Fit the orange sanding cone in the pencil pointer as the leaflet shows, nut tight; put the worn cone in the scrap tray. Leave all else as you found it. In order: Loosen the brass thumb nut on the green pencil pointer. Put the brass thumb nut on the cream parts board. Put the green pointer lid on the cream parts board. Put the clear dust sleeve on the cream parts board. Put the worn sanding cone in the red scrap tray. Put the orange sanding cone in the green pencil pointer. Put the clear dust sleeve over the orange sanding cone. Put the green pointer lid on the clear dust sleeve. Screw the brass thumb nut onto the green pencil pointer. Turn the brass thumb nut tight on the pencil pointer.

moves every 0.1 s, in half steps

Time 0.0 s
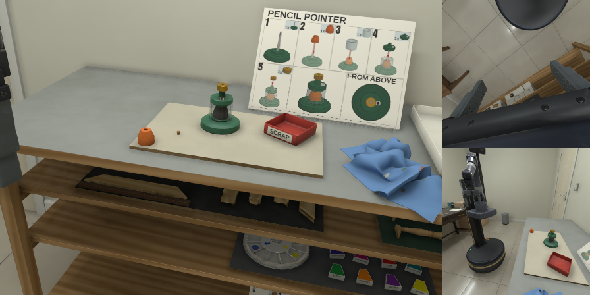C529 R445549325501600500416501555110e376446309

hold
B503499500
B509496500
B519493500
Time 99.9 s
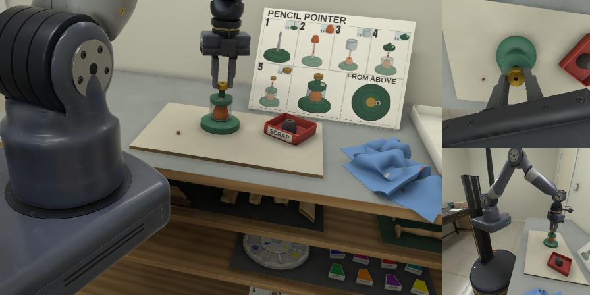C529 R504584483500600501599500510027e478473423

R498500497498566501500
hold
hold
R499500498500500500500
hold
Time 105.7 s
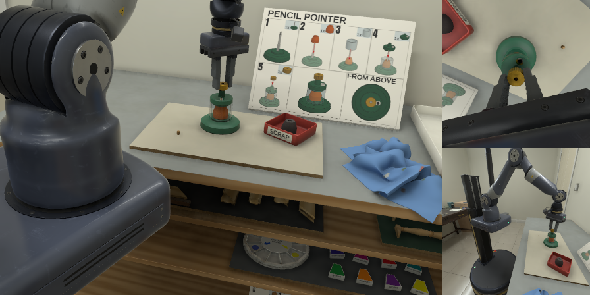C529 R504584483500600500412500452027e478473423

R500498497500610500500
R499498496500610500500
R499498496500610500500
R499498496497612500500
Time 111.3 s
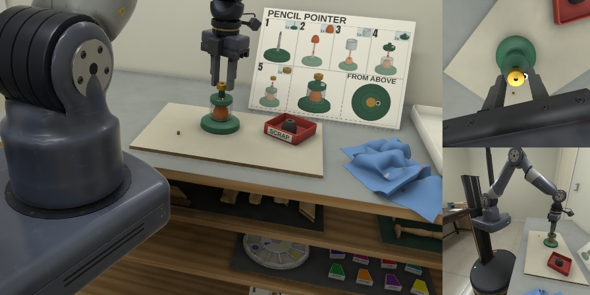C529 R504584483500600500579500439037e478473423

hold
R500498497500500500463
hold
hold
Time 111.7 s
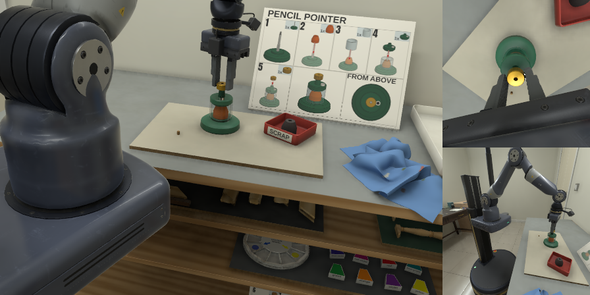C529 R504584483500600500580500440028e478473423

hold
R502500499500508500500
R502500499500546500500
R502500499500588500500
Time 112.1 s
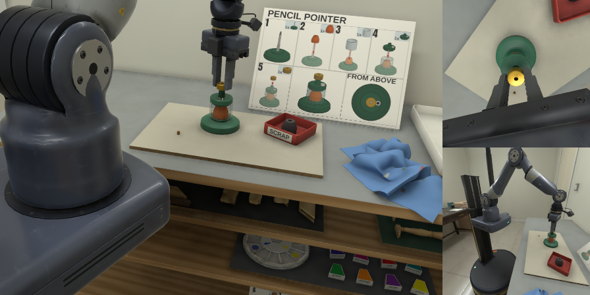C529 R504584483500600500571500429027e478473423

R502500499500606500500
R500500497499612498500
R500500497499612498500
R500500497499612498500
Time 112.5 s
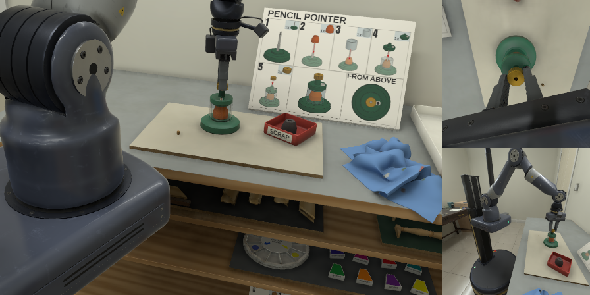C529 R504584483500600500497500400027e478473423

R500500497499610498500
R502500496499612498500
R502500496499610498500
R502500496499610498500
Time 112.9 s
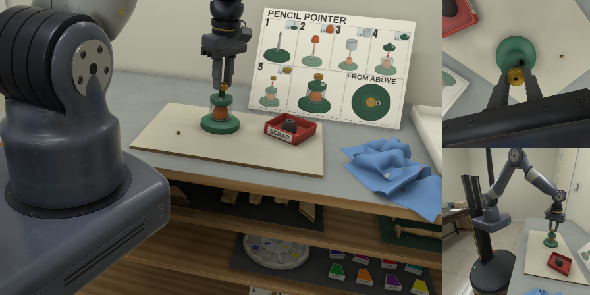C529 R504584483500600500424500435027e478473423

R500500497500610500500
R499500496500608500500
R499500496497610500500
R499500496497610500500
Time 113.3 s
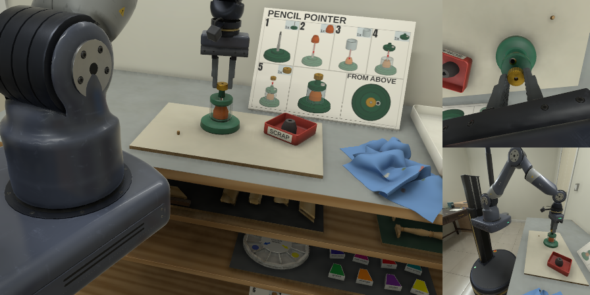C529 R504584483500600500400500502027e478473423

R499500496500610500500
R499500496500612500500
R499500496499610498500
R499500496499610498500
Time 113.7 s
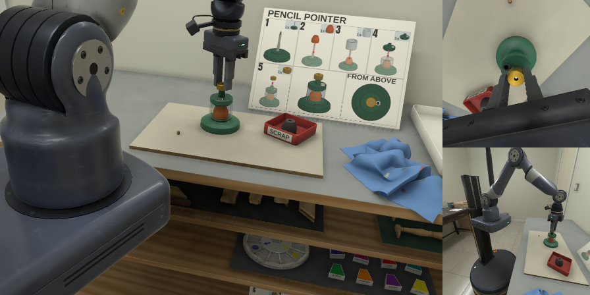C529 R504584483500600500443500582027e478473423

R499500496499610498500
R498500497498610501500
R498500497498610501500
R498500497499610498500
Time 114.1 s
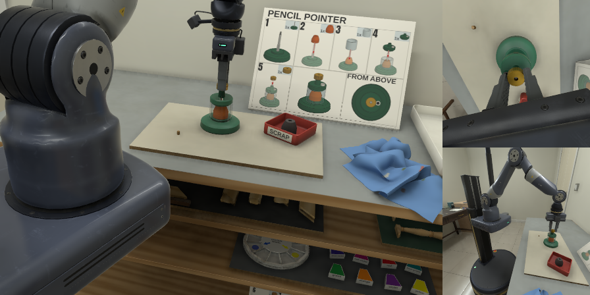C529 R504584483500600500513500599027e478473423

R499500498499608498500
R499500498498610501500
R499500498500610500500
R499500498500610500500
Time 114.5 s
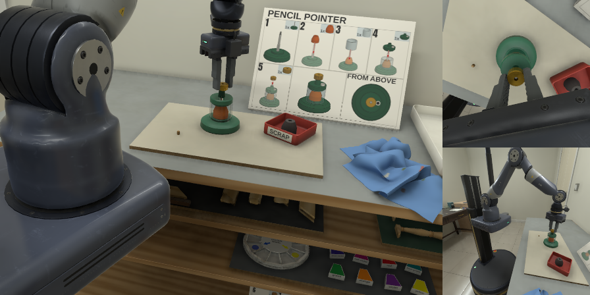C529 R504584483500600500582500557027e478473423

R499500498500608500500
R499498498500602500500
R499498498500564500500
R499498498500522500500
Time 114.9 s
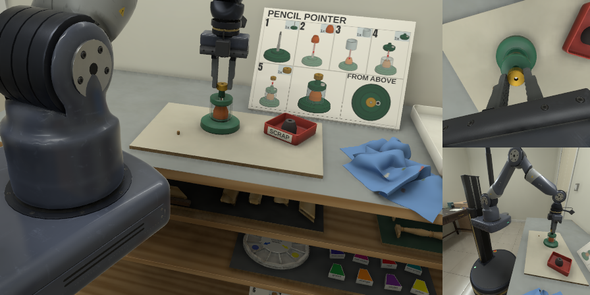C529 R504584483500600500599500485027e478473423

hold
hold
R499498498500500500511
hold
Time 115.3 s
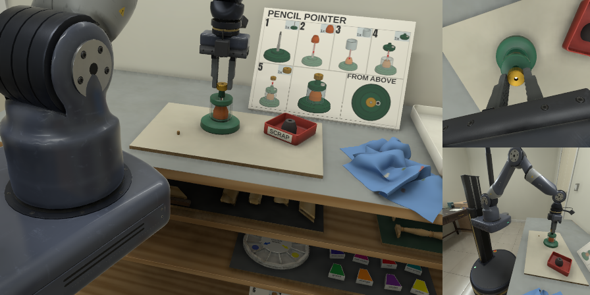C529 R504584483500600500598500481028e478473423

hold
R502500499
R502500499500492500500
R500498497500454500500
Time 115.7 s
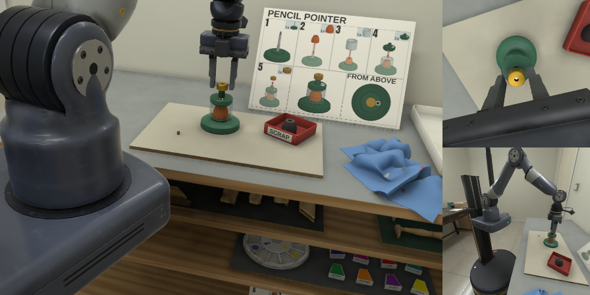C529 R504584483500600500599500483038e478474423

R500498497500412500500
R500498497501394502500
R500498497501390502500
R500498497500390500500
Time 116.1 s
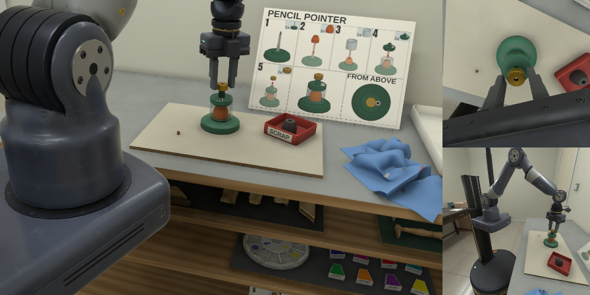C529 R504584483500600500584500553038e478473423

R499498498500390500500
R499498498501392502500
R500498497501390502500
R500500497501388502500
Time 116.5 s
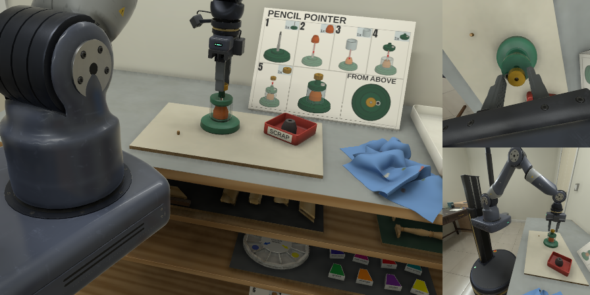C529 R504584483500600500517500599038e478473423

R500500497500390500500
R502498499500390500500
R499498498501392502500
R499498498501390502500
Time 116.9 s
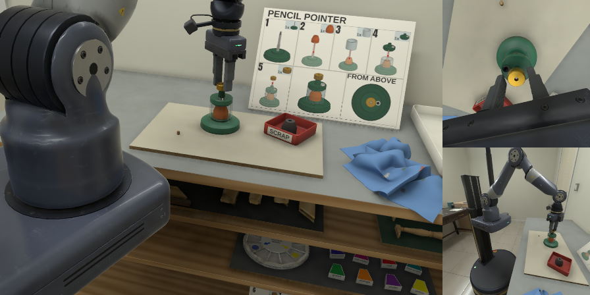C529 R504584483500600500448500585038e478474423

R500498497500388500500
R500498497500390500500
R499498498501392502500
R499498498501390502500
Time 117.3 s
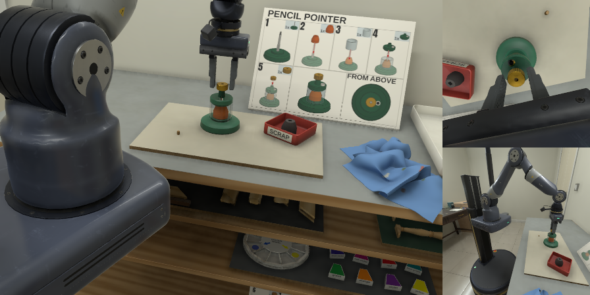C529 R504584483500600500402500517038e478474423

R502498499500392500500
R502500499500392500500
R500500497501388502500
R500498497501390502500
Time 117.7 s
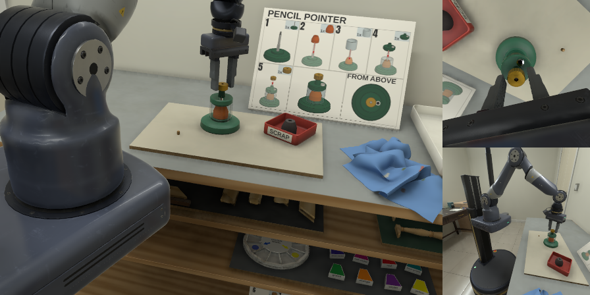C529 R504584483500600500427500432038e478474423

R500498497502390499500
R499498498502390499500
R499498498501388502500
R499498498501392502500
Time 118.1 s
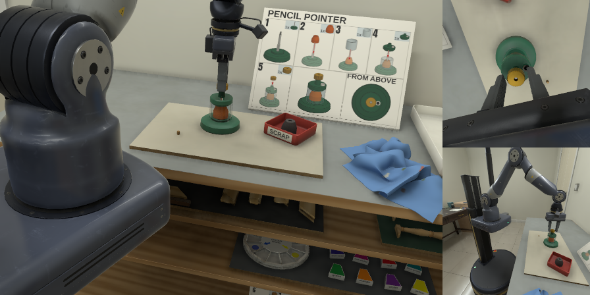C529 R504584483500600500502500400038e478473423

R500498497500390500500
R500498497500388500500
R500498497500396500500
R500500497501436502500
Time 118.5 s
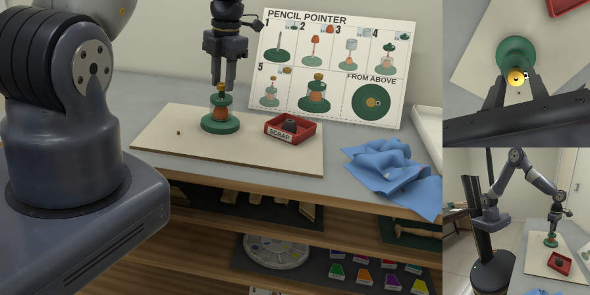C529 R504584483500600500574500432038e478473423

hold
R500498500500496500500
R500498500500500500463
hold
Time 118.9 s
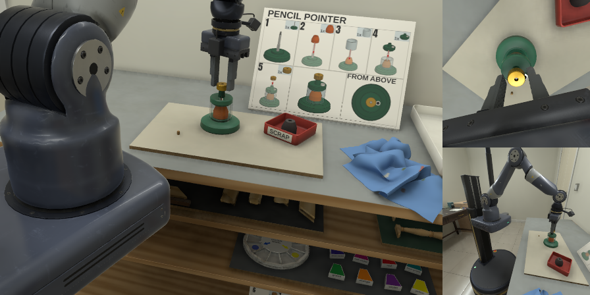C529 R504584483500600500580500440038e478474423

R500498497
R500498497502500499500
R500498497502508499500
R500498497500546500500
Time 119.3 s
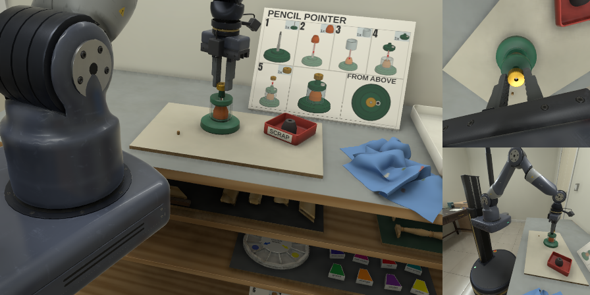C529 R504584483500600500579500438027e478474423

R500498497500588500500
R500498497499606498500
R500498497499610498500
R500498497499608498500
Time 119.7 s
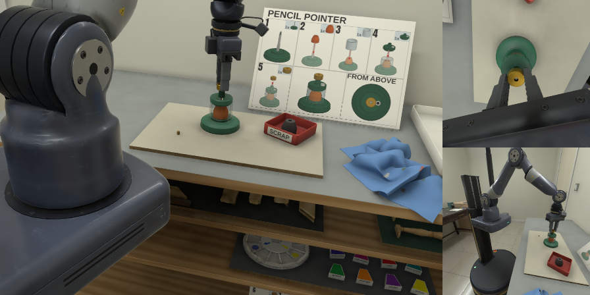C529 R504584483500600500516500401027e478473423

R500498497499608498500
R500498497499610498500
R500498497497608500500
R500498497497610500500
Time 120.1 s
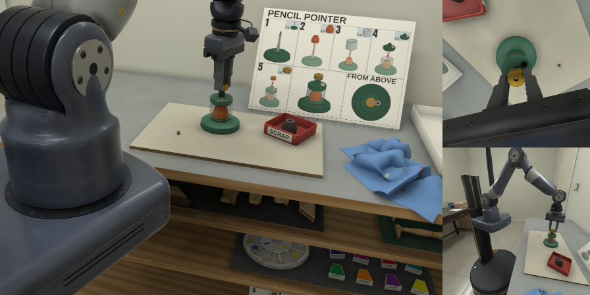C529 R504584483500600500439500421027e478473423

R500498497499610498500
R500498497500612500500
R500498497500612500500
R500498497500610500500
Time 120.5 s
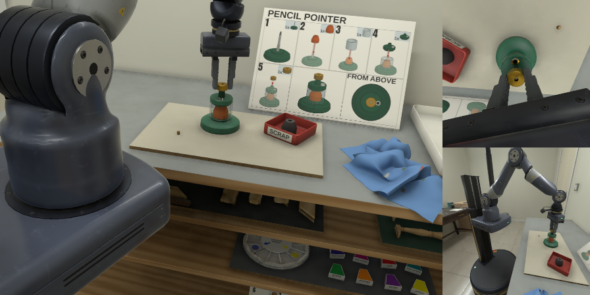C529 R504585483500600500400500492027e478474423

R500498497500612500500
R500498497500608500500
R500498497500610500500
R500498497497610500500
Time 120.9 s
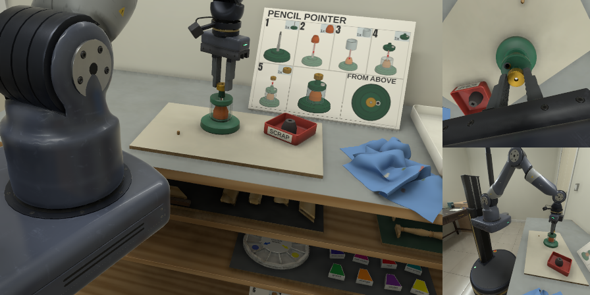C529 R504585483500600500427500568027e478473423

R500498497497612500500
R500498497500612500500
R500498497499610498500
R500498497499612498500
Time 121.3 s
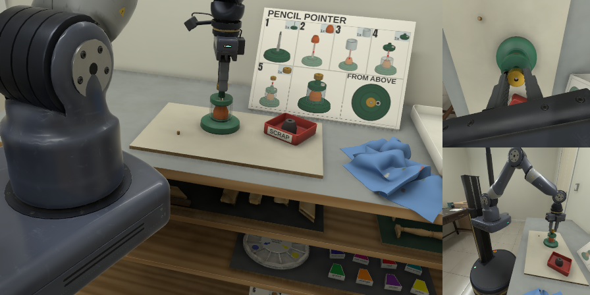C529 R504585483499600500492500600027e478474423

R500498497499610498500
R500498497499608498500
R500498497499610498500
R500498497499610498500
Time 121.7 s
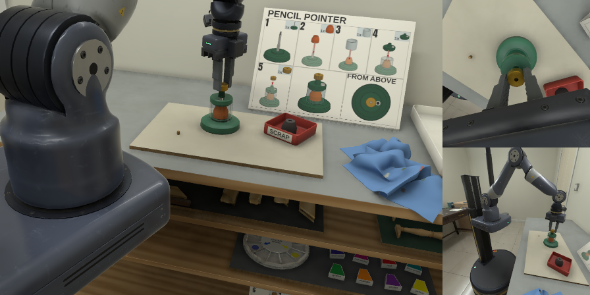C529 R504585483500600500575500566027e478474423

R500498497499610498500
R500498497499608498500
R500498497500604500500
R500498497500566500500
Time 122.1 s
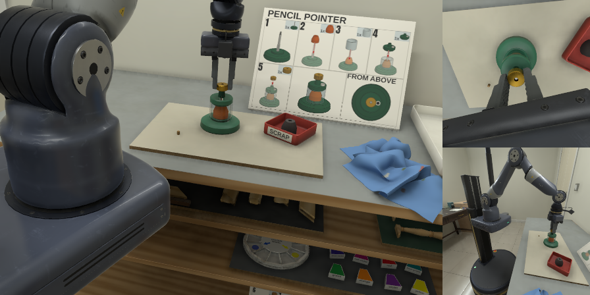C529 R504585483500600501600500492027e478473423

hold
R500498497500504500500
hold
hold
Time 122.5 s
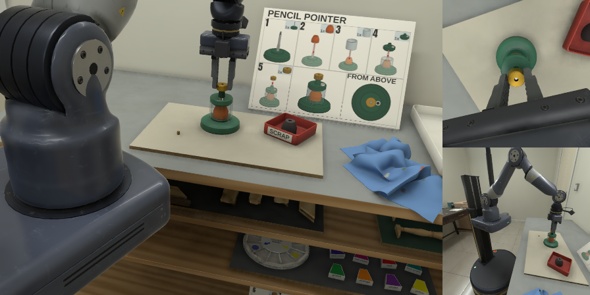C529 R504585483500600501598500481027e478473423

R500498497500500500511
hold
hold
hold
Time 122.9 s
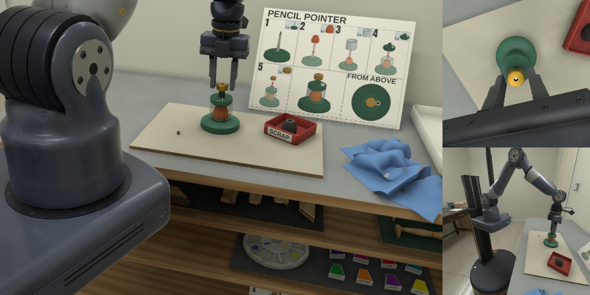C529 R504585483500600501598500481038e478473423

R499498498500492500500
R499498498500454500500
R499498498500414500500
R500498497500394500500
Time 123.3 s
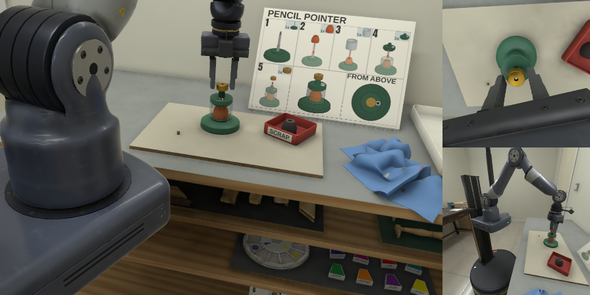C529 R504585483500600500600500504038e478474423

R500498497500390500500
R500498497501392502500
R499498498501392502500
R500500497500392500500
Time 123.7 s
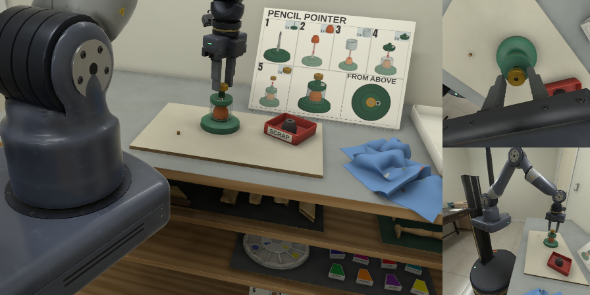C529 R504584483500600500564500577038e478473423

R500500497500392500500
R499498498500392500500
R499498498501392502500
R500498497501392502500
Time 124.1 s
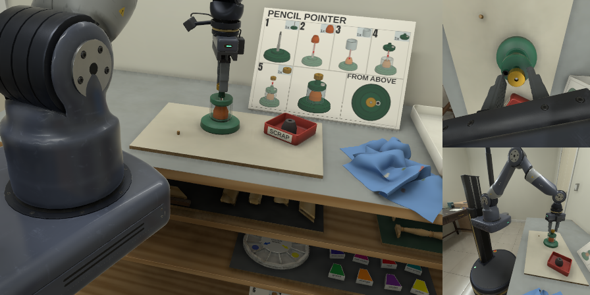C529 R504585483500600500488500599038e478474423

R500498497500392500500
R500498497500390500500
R499498498500398500500
R502498499500438500500
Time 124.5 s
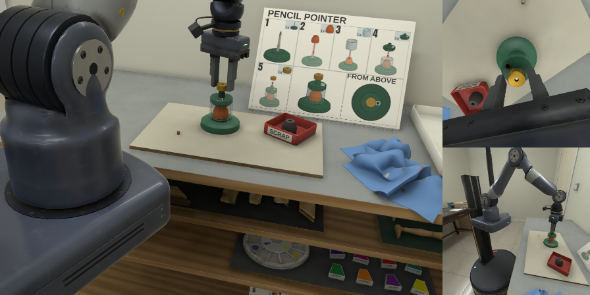C529 R504585483500600500420500560038e478474423

R500498500500478500500
hold
R500500497500500500463
hold
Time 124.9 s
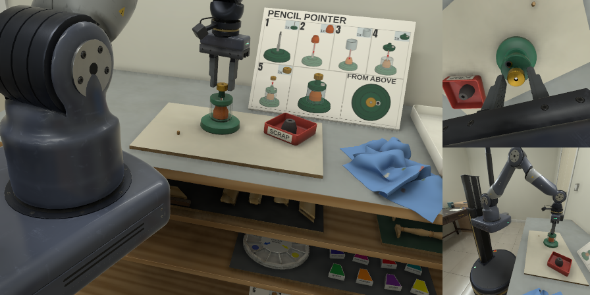C529 R504585483500600500410500544038e478474424

R500498497
hold
R500498497500506500500
R500498497500540500500
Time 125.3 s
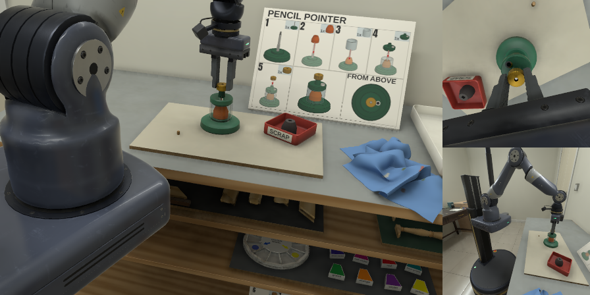C529 R504585483500600500411500545027e478474424

R500498497500574500500
R500498497500590500500
R500498497500594500500
R500498497500592500500
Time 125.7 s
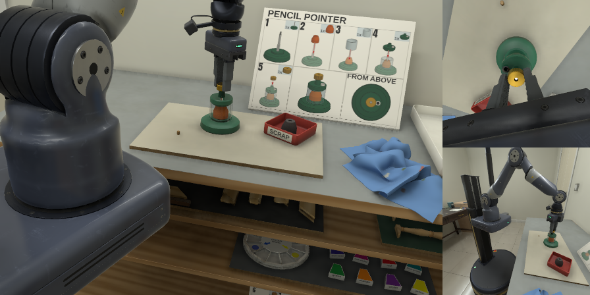C529 R504585483500600500453500588027e478474423

R500498497499594498500
R500498497499594498500
R500498497499592498500
R500498497499592498500
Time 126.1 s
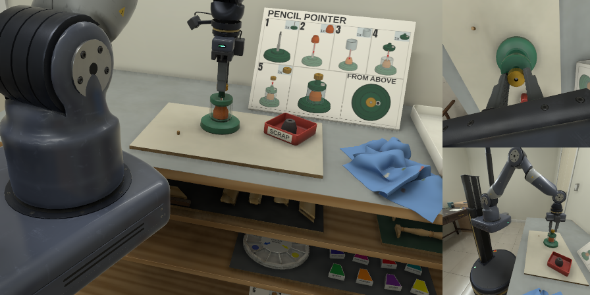C529 R504585483500600500522500597027e478474423

R500498497499586498500
R500498497500554500500
R500498497500520500500
hold
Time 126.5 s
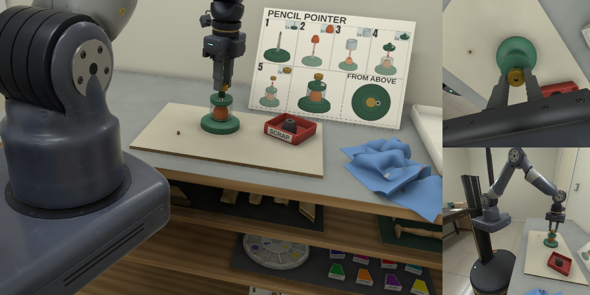C529 R504585483500600500559500581027e478474423

hold
R500498497500516500504
R500498497500532500500
R500498497500540500500
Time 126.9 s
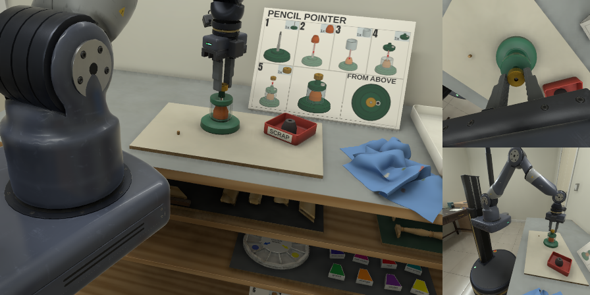C529 R504585483500600500566500575028e478474423

R499498498500540500500
R499498498500540500500
R499498498500536500500
R500498497500522500500
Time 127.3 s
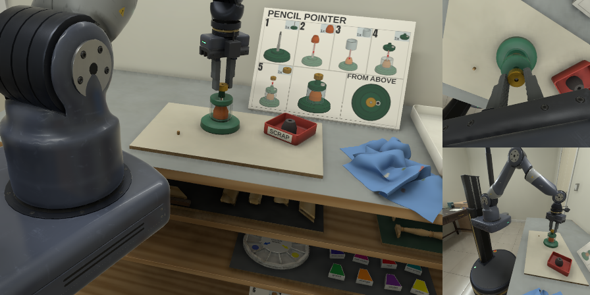C529 R504585483500600501585500553027e478474423

R500498497498510501500
hold
R500498497500502500500
hold
hold
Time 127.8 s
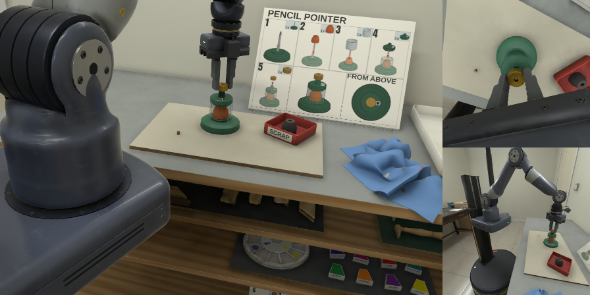C529 R504585483500600500588500548027e478474423

R500498497500500500518
hold
hold
hold
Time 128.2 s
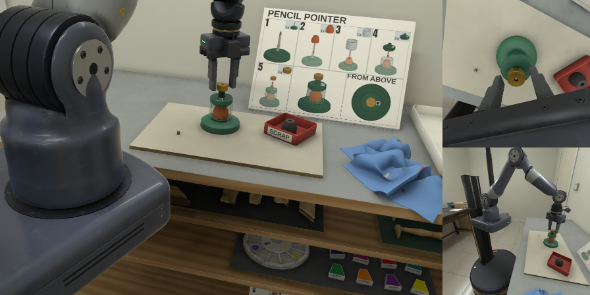C529 R504585483500600500588500548045e478474423

R500494497500502500512
R500476497
R499456498500500500519
R498444494
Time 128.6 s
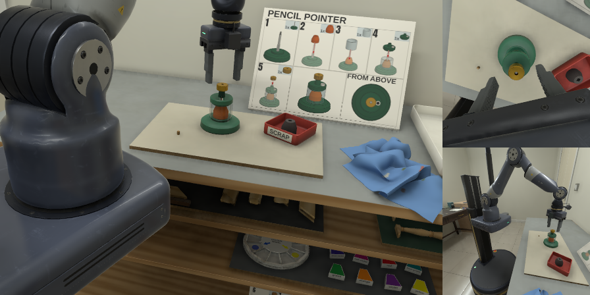C529 R504578483500600500588500547071e477472422

R495440486500500500522
R489448474
R484460460500500500522
R477470448
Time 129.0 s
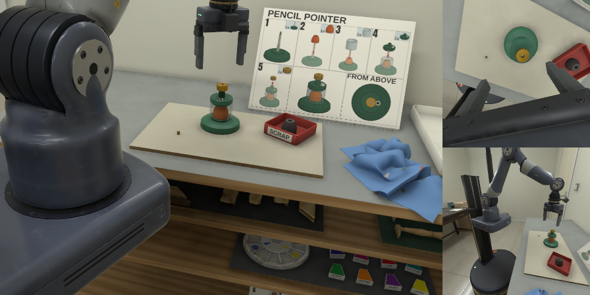C529 R501568476500600500588500547101e474465414

R474474440500500500513
R478482449
R487488465
R494494482
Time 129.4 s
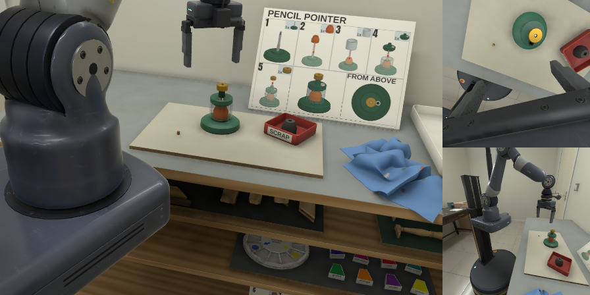C529 R497565467500600500588500547110e470458405

R498498494
hold
hold
hold
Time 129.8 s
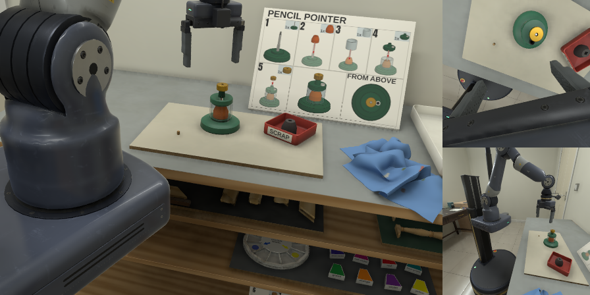C529 R497565467500600500588500547110e470458405

hold
hold
hold
hold
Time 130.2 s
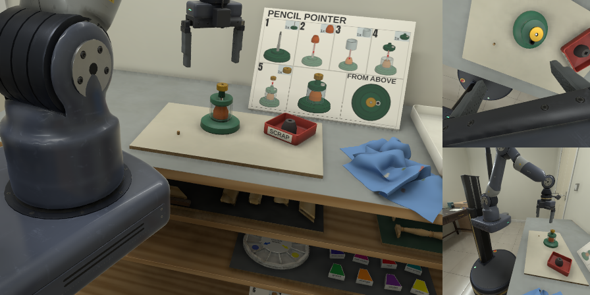C529 R497565467500600500588500547110e470458405

done
